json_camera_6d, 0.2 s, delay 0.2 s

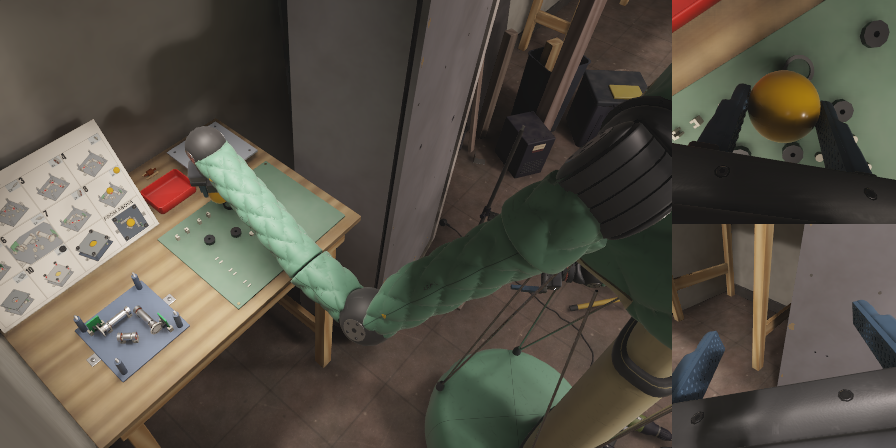R 513 122 1576, -98 -6 20, 12 -94 32, 110. L -292 -82 1381, -5 41 91, 99 -7 9, 56. Base. Camera 1983, 3 -63 -78
{"right": {"position": [0.513, 0.122, 1.576], "rotation": [-0.167, -0.337, -0.927, 0.120, -0.940, 0.320], "gripper": 0.110}, "left": {"position": [-0.292, -0.082, 1.381], "rotation": [-0.096, -0.911, 0.402, 0.994, -0.067, 0.087], "gripper": 0.056}, "base": [0.000, 0.000, 0.000]}

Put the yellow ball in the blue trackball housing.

{"right": {"position": [0.512, 0.122, 1.575], "rotation": [-0.168, -0.337, -0.927, 0.120, -0.940, 0.320], "gripper": 0.110}, "left": {"position": [-0.333, -0.024, 1.312], "rotation": [-0.096, -0.910, 0.402, 0.994, -0.068, 0.083], "gripper": 0.046}, "base": [0.000, 0.000, 0.000]}
